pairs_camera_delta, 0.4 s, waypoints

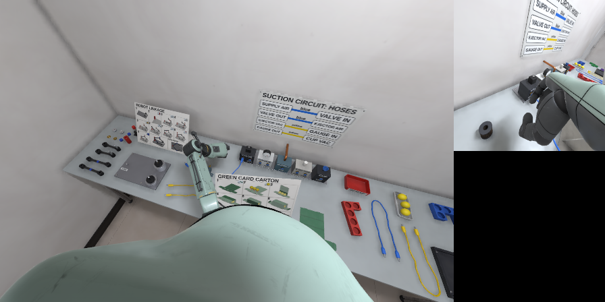R -51 8 990, -4 26 97, 98 -18 9, 14, tips 22 33 129, 23 80 130, 8 52 89, -13 48 79. Base. Head 20 55. Camera 991, 0 -58 -82

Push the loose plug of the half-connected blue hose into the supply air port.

position x=-142 y=+9 z=+10 rotation rx=-2.3 ry=-10.2 rz=-23.7 grip=+1 thumb thumb_x=+0 thumb_y=+0 thumb_z=+0 index index_x=+0 index_y=+0 index_z=+0 middle middle_x=+0 middle_y=+0 middle_z=+1 ring ring_x=+0 ring_y=+0 ring_z=+0 | base forward=+0 left=+0 turn_left=+0.0
